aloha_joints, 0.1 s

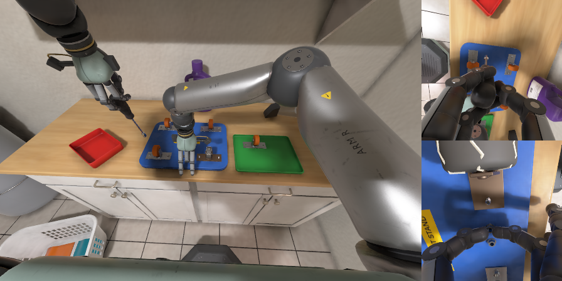R joints 110 -11 -117 78 -64 25 1, 508 112 26, 0 0 -100, -100 2 0, 4, tips 0 -13 129, 23 83 143, 0 8 131, -23 87 141. L joints 160 41 -136 108 -76 33 -32, 517 304 308, 25 5 -97, 96 6 26, 24, tips 0 10 144, 23 -3 147, 0 -31 146, -23 11 141. Torso joints 696. Base. Camera 134 5 542, 68 2 -74, 4 -100 0
[2.787, 0.710, -2.381, 1.892, -1.319, 0.581, -0.552, 0.19, 0.000, 0.010, 0.144, 0.023, -0.003, 0.147, 0.000, -0.031, 0.146, -0.023, 0.011, 0.141, 1.912, -0.191, -2.035, 1.358, -1.113, 0.433, 0.022, 0.03, 0.000, -0.013, 0.129, 0.023, 0.083, 0.143, 0.000, 0.008, 0.131, -0.023, 0.087, 0.141, 0.696, 0.000, 0.000, 0.000]

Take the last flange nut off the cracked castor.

[2.788, 0.711, -2.381, 1.893, -1.320, 0.581, -0.553, 0.07, 0.000, -0.004, 0.138, 0.023, -0.002, 0.147, 0.000, -0.007, 0.138, -0.023, 0.012, 0.140, 1.909, -0.191, -2.036, 1.360, -1.111, 0.429, 0.023, 0.04, 0.000, -0.014, 0.129, 0.023, 0.082, 0.142, 0.000, 0.009, 0.131, -0.023, 0.087, 0.141, 0.696, 0.000, 0.000, 0.000]
